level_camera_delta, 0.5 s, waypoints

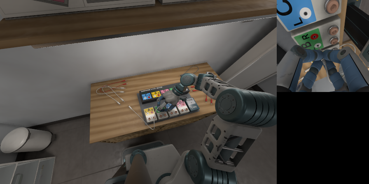R 154 615 222, -45 83 -33, -58 -55 -60, 5, tips 0 -12 155, 11 0 158, 0 12 157, -12 0 158. Base. Head 78 60. Camera 699, 0 87 50, 100 0 0

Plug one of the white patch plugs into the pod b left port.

R501512500500500500495t500528480i456500461m500458464r544500460 B500500500
